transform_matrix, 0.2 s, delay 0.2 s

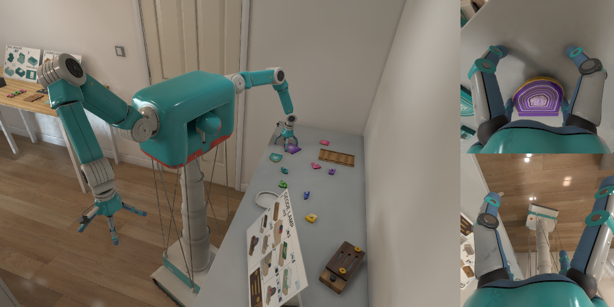R 202 -527 329, 0 2 -100, -86 50 1, 126, tips 0 -73 123, 96 0 109, 0 72 123, -95 0 110. L 154 694 11, -6 1 -100, -54 84 5, 120, tips 0 61 123, 63 0 123, 0 -72 119, -72 0 119. Base. Camera 883 -805 1058, -51 64 -57, 78 63 2
right matrix: -0.504 -0.863 0.002 0.202 -0.863 0.504 0.017 -0.527 -0.015 0.007 -1.000 0.329; gripper: 0.126; thumb: 0.000 -0.073 0.123; index: 0.096 0.000 0.109; middle: 0.000 0.072 0.123; ring: -0.095 0.000 0.110
left matrix: -0.838 -0.542 -0.062 0.154 -0.543 0.839 0.014 0.694 0.044 0.045 -0.998 0.011; gripper: 0.120; thumb: 0.000 0.061 0.123; index: 0.063 0.000 0.123; middle: 0.000 -0.072 0.119; ring: -0.072 0.000 0.119
base: 0.000 0.000 0.000

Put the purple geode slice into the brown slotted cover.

right matrix: -0.504 -0.863 0.001 0.202 -0.863 0.504 0.017 -0.527 -0.015 0.007 -1.000 0.329; index: 0.097 0.000 0.109; middle: 0.000 0.073 0.123; ring: -0.097 0.000 0.108
left matrix: -0.838 -0.542 -0.056 0.155 -0.544 0.839 0.013 0.695 0.040 0.041 -0.998 0.032; gripper: 0.105; index: 0.062 0.000 0.123; middle: 0.000 -0.042 0.123; ring: -0.042 0.000 0.123
